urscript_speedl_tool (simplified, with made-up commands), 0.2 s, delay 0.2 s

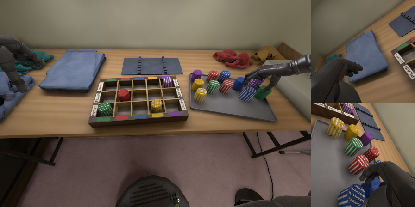R 489 380 405, 0 100 1, -78 0 63, 57, tips 15 10 124, 24 83 125, 7 83 125, -10 40 66, -21 39 60. L -361 230 279, 0 100 0, 19 0 -98, 96, tips 15 12 123, 21 -106 124, 4 -106 125, -13 -107 122, -28 -104 102. Base. Head -11 43. Camera 468, 2 79 61, 100 -3 0

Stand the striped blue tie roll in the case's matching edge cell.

right: speedl(in_tool([0.000, -0.003, 0.031, 0.00, 0.00, 0.00]), a=5)
right: rq_move(138)
right: set_thumb([0.000, 0.020, 0.000])
right: set_index([0.000, -0.022, 0.000])
right: set_middle([0.000, -0.020, 0.000])
right: set_ring([0.000, 0.000, 0.000])
right: set_little([0.000, 0.000, 0.000])
left: speedl(in_tool([0.000, 0.000, 0.000, 0.00, 0.00, 0.00]), a=5)
left: rq_move(0)
left: set_thumb([0.000, 0.000, 0.000])
left: set_index([0.000, 0.000, 0.000])
left: set_middle([0.000, 0.000, 0.000])
left: set_ring([0.000, 0.000, 0.000])
left: set_little([0.000, 0.000, 0.000])
set_base([0.000, 0.000, 0.00])
set_head([0.00, 0.00])
